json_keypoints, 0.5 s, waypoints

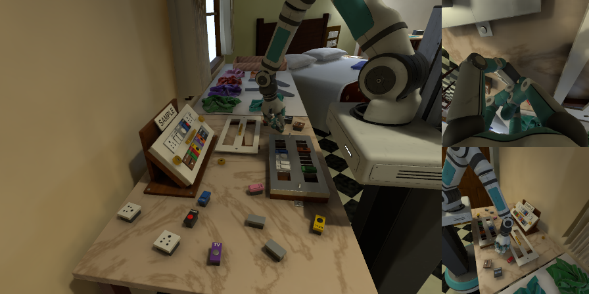R 303 -362 817, -26 -13 -96, 48 -88 -1, 33, tips 0 -40 147, -20 7 91, 8 12 147, -11 16 149, 14 4 117. Base. Camera 378 646 1294, 17 -84 -51, -98 -17 -5
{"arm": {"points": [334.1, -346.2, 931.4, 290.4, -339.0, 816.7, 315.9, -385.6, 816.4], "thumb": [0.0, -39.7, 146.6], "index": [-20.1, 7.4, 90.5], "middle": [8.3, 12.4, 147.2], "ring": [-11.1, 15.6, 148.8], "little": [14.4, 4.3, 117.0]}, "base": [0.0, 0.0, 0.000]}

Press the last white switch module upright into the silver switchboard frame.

{"arm": {"points": [368.8, -328.0, 909.3, 295.1, -346.2, 814.4, 313.6, -380.1, 814.4], "thumb": [0.0, -34.9, 145.5], "index": [-19.6, 6.7, 92.8], "middle": [8.2, 11.2, 146.8], "ring": [-9.8, 10.0, 146.4], "little": [17.7, 6.1, 112.3]}}
